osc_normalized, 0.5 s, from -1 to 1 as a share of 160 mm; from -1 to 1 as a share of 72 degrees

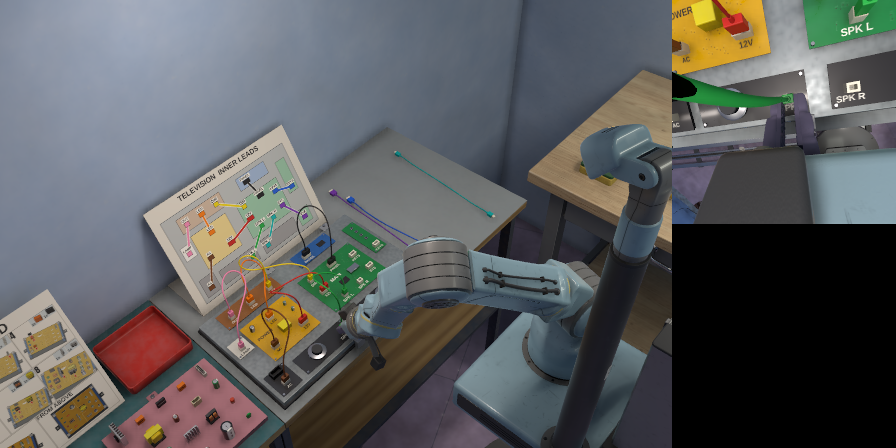R 447 260 57, 63 0 -78, 0 -100 0, 10. Base. Camera -267 877 1343, 53 -46 -71, -71 -70 -7

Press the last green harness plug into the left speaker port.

[-0.001, -0.005, -0.013, 0.000, 0.000, 0.000, 0.99, 0.000, 0.000, 0.000]
